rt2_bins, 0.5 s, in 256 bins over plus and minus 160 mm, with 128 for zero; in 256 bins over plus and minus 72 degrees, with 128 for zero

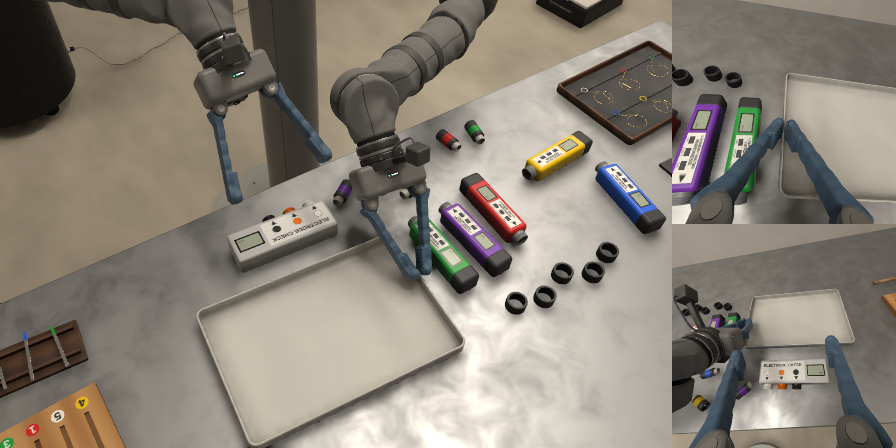R 661 -29 946, 68 35 -64, 46 -89 0, 124. L 755 154 827, 73 23 -64, 30 -95 0, 2. Camera 1248 -18 1566, -62 7 -78, 11 99 0

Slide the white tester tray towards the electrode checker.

0 128 128 128 128 128 128 76 128 128 128 128 127 128 206
